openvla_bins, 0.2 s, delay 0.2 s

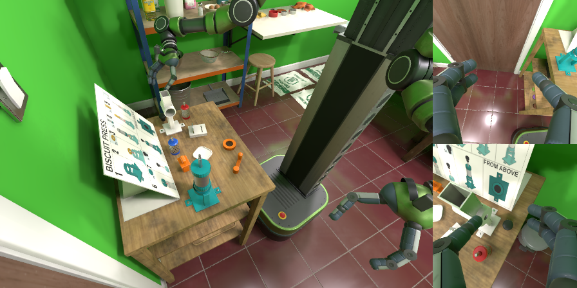R -244 -259 848, -39 91 14, -84 -41 34, 67, tips 0 -43 146, 12 41 147, -12 41 147. L 282 186 397, -74 64 19, -43 -68 59, 82, tips 0 50 146, 12 -49 147, -12 -49 147. Base. Camera 662, 1 -66 -76

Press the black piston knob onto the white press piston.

128 128 128 128 128 128 136 128 128 128 128 128 128 128 128 128 128 128 128 128 128 128 167 128 128 128 128 128 128 128 128 128 128 128 128
